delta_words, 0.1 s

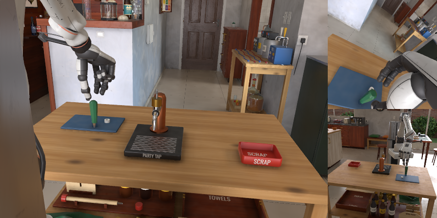R -250 295 972, 0 100 3, 35 -3 94, 50, tips 21 31 176, 34 102 178, 9 102 178, -14 57 90, -31 56 81. Camera 443, 1 34 94, 100 -3 0

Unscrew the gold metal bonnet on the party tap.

R right 12 up 16 near 9 tipaway 6 cw 5 open 1t500500500i500500500m500500500r500500502l501500502
